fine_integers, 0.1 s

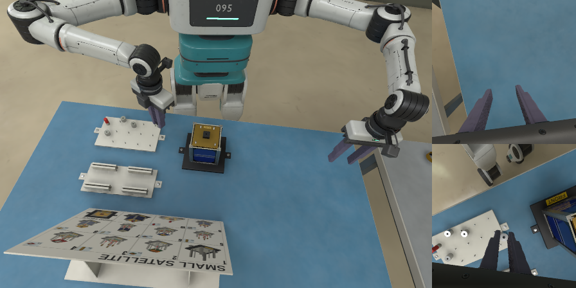R 352 -225 948, 0 0 -100, 70 72 0, 17. L 559 350 989, 0 0 -100, -20 -98 0, 52. Base. Camera 834 -138 1603, -50 13 -86, 12 99 8
35157,-22492,94764,-11779,-29114,30,1671,55864,34958,98855,-31225,3184,60,5184,0,0,0

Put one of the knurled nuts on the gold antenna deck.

37881,-19421,97064,-6545,-30720,32,12,55837,34944,98896,-31234,3186,58,5184,3,-1,-1
